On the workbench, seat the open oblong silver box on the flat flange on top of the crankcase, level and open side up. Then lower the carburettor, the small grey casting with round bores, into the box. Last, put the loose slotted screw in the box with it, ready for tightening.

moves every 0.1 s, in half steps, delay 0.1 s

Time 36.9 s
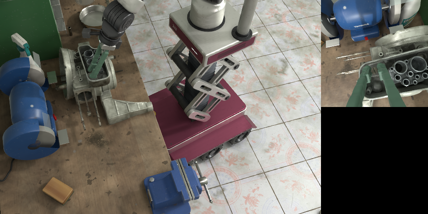C556 R447756460460591487469500595012e535647516

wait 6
R504498501
R504502501
R504506501
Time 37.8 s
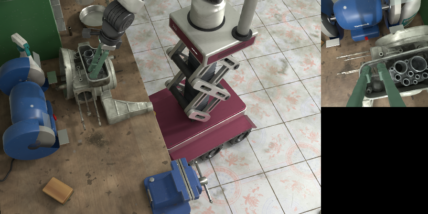C556 R447756460460591487469500595012e535647516

R503508503
R503508503
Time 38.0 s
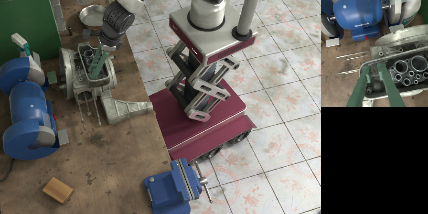C556 R447757460460591487469500595012e535647516

R503508503
R503510503
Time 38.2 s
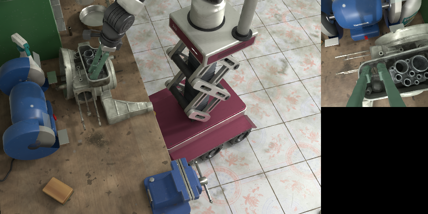C556 R447758460460591487469500595012e534648515

R504510501
R504508501
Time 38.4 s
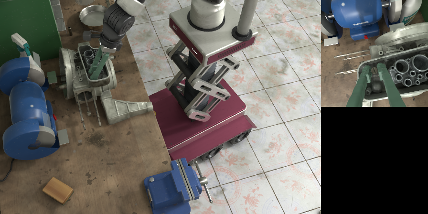C556 R447760460460591487469500595012e534648515

R504508501
R503500503
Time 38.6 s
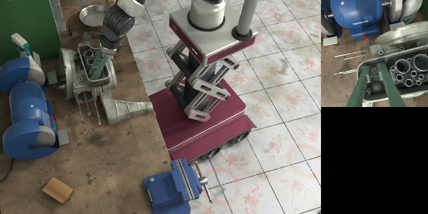C556 R447760460460591487469500595012e534648514

hold
hold
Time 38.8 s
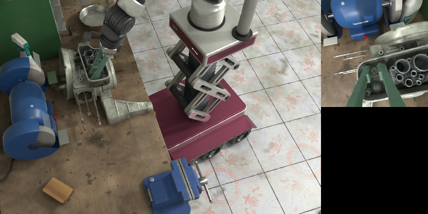C556 R447760460460590487469500595012e534648514

hold
hold
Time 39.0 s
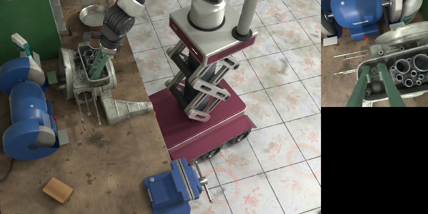C556 R447760460460591487469500595012e534648514

hold
R504500501500500500510
R504500501500500500508
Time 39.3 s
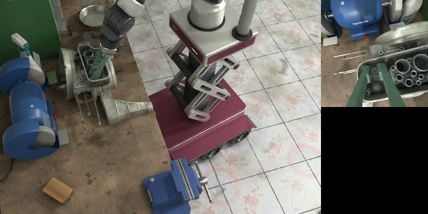C556 R447760460460591487469500595013e534648514

R502498501
hold
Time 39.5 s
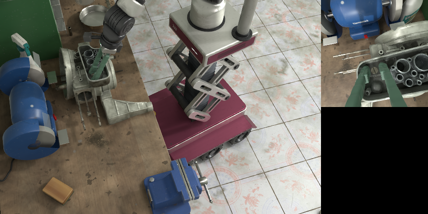C556 R447761460460591487469500595021e534649514

R504488501
R504472501
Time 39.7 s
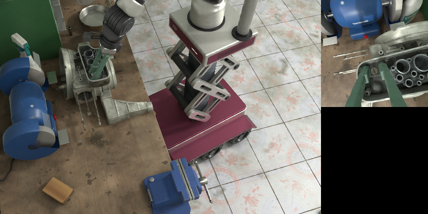C556 R447761460460591487469500595021e534649514

R507450504
R513428506
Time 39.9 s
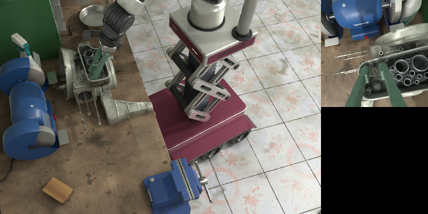C556 R447757460460591487469500595021e535648516

R522412508502500501532
R531410510
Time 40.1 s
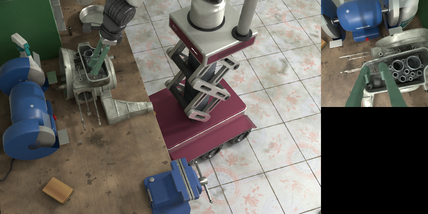C556 R449749460460591486469500595021e537645519

R535416511500502500540
R535432514500502500537
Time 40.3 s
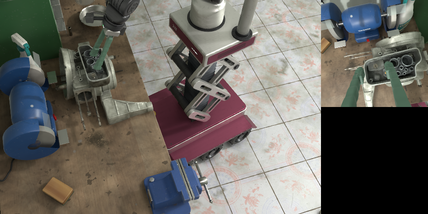C556 R452739461460591487469500595061e541642524

R531452513502500501531
R522470508
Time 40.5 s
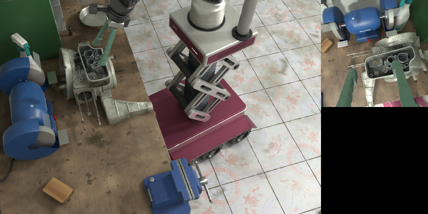C556 R456732463460591486469500595092e544639529

R515484504
hold
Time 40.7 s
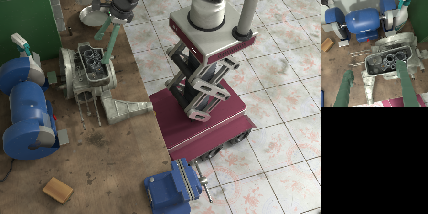C556 R458730463459590487469500595096e546638532

hold
hold
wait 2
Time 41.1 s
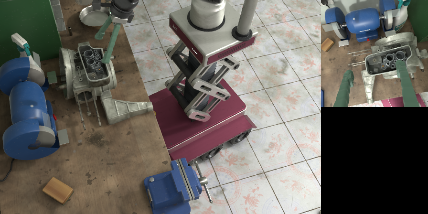C556 R458730463460591487469500595096e547638532

R504496501
hold
hold
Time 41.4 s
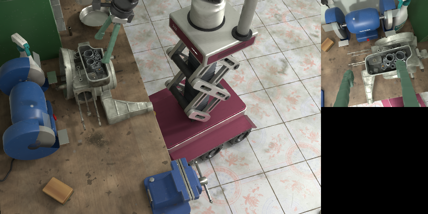C556 R458729463460591487469500595096e547638532

hold
hold
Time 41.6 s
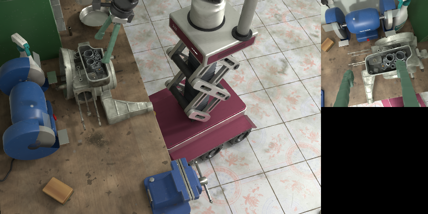C556 R458729463460591487469500595096e547638532

hold
hold
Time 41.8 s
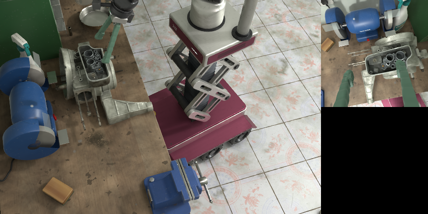C556 R458729463460591487469500595096e547638532

hold
hold
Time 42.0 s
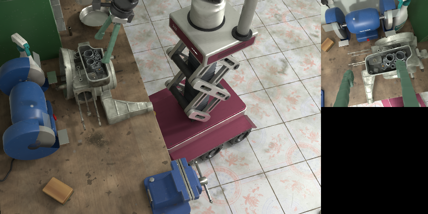C556 R458729463460591487469500595096e547638532

hold
hold
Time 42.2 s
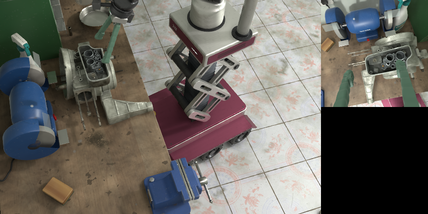C556 R458729463460591487469500595096e547638532

done
